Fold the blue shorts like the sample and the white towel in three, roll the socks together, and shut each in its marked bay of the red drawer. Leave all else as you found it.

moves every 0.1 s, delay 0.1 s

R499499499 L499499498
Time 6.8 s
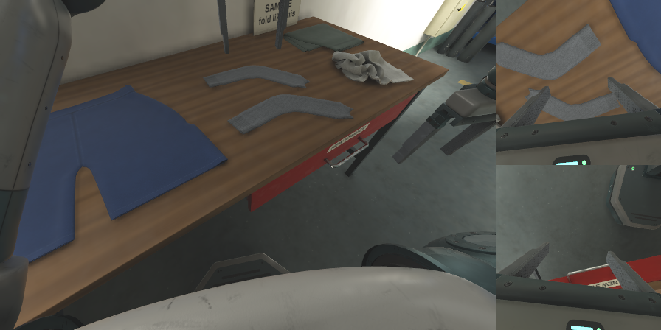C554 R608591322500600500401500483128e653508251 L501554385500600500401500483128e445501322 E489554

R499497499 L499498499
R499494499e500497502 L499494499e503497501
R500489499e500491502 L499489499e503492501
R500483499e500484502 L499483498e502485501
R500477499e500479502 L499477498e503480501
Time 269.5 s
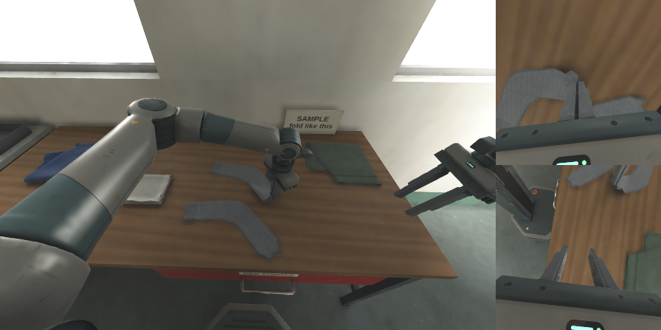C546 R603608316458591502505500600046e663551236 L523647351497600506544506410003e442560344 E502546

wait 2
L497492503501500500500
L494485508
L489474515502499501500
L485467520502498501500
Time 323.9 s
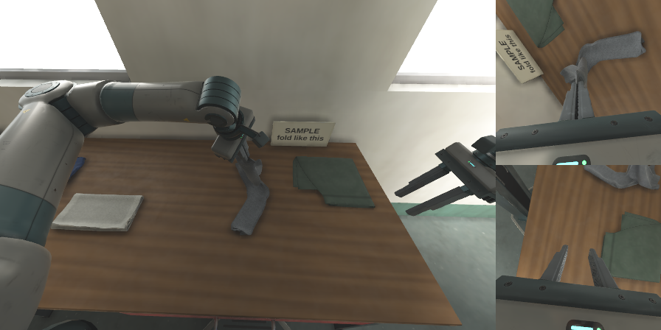C546 R603607316458591502505500600046e663551236 L496598359516590540452543423003e400547338 E502546

L500475526499510502500
L500476526498510502500
L500476526498510502500
L500476526498509502500
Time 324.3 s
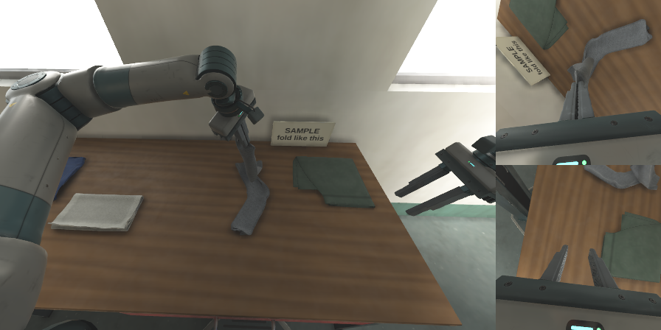C546 R603607316458591502505500600046e663551236 L496590368519591536443540429003e400542338 E502546

L499477526498510502500
L499476526498511502500
L499476527498512502500
L499476526498513502500
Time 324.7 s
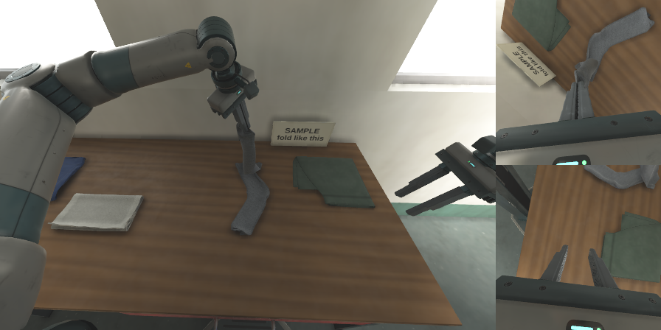C546 R603607316458591502505500600046e663551235 L496582378521593530432536436003e402539338 E502546

L499477526497513502500
L498477526497514502500
L497477526497514502500
L496477526497515502500
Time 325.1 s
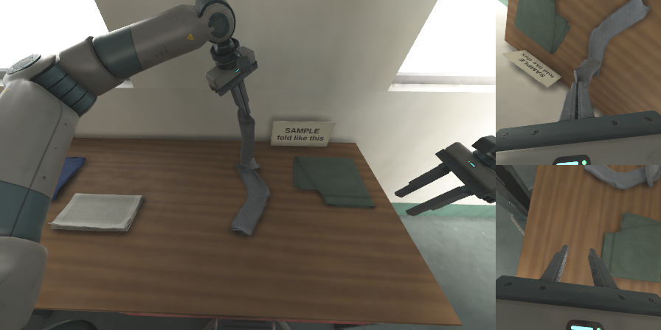C546 R603607316458591502505500600046e663551235 L496575386522594524423532445003e406535339 E502546

L495477525497515502500
L494477526497515502500
L494477526497515502500
L494477526497515502500
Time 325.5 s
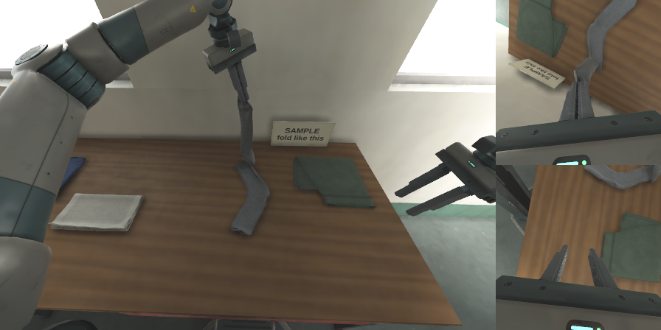C546 R603607316458591502505500600046e663551235 L495568395524596516414528457003e413531340 E502546

L494478525497515502500
L494481521498513502500
L495485516498510501500
hold
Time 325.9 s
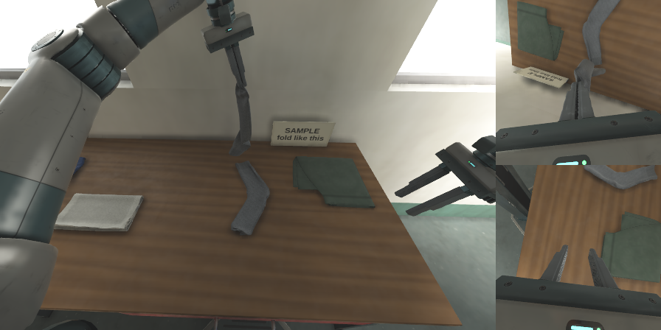C546 R603607316458591502505500600046e663551235 L494561403524597508408525471003e424526340 E502546

L497495503
L498498500
hold
hold
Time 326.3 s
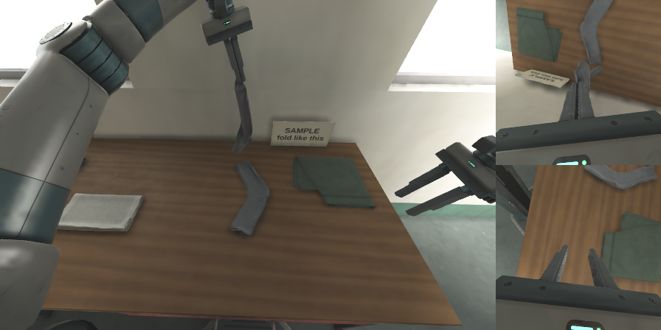C546 R603607316458591502505500600046e663551235 L493560405524597506407525474003e425525340 E502546

hold
hold
hold
L499499498500501500500
